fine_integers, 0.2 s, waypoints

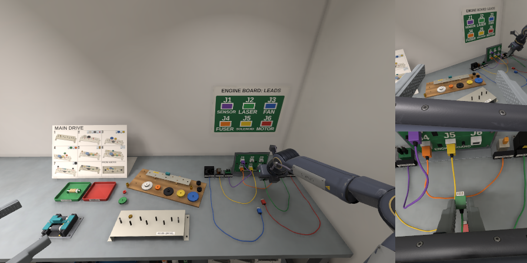R 621 -332 113, 48 1 -88, 0 -100 -1, 16. L 257 325 372, 85 -52 -7, -52 -84 -17, 110. Base. Camera 62 -3 682, 87 -2 -49, -3 -100 0
62057,-33161,11309,-30373,66,-7697,1569,25703,32541,37207,19921,-7451,19459,11000,0,0,0

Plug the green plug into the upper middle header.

66979,-31895,11910,-30365,195,-7822,0,25713,32536,37208,19907,-7456,19466,11000,-13,2,-1
